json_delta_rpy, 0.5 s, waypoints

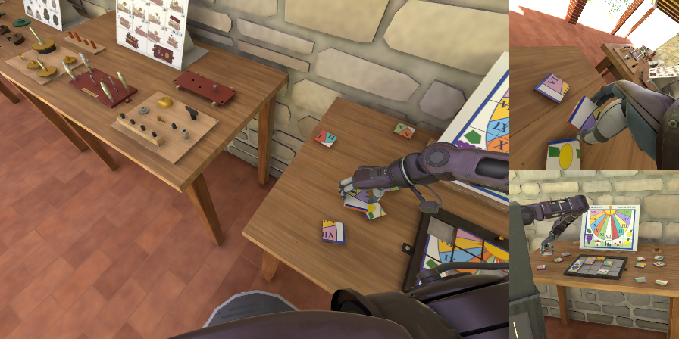R 337 -324 907, 0 0 -100, 47 88 0, 52, tips 13 5 105, 20 70 105, 5 70 105, -9 36 48, -18 35 43. Base. Camera 120 -17 1432, 55 -11 -83, -19 -98 0

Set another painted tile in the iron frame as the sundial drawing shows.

{"arm": {"position": {"x": -50.0, "y": -22.6, "z": 0.3}, "rotation": {"roll": 0.3, "pitch": -0.1, "yaw": 23.4}, "grip": 0.46, "thumb": {"thumb_x": 0.8, "thumb_y": 9.4, "thumb_z": -0.1}, "index": {"index_x": 0.0, "index_y": -4.0, "index_z": 0.0}, "middle": {"middle_x": 0.0, "middle_y": -3.0, "middle_z": 0.0}, "ring": {"ring_x": -0.3, "ring_y": -0.4, "ring_z": 0.0}, "little": {"little_x": 0.4, "little_y": 0.1, "little_z": 0.4}}}
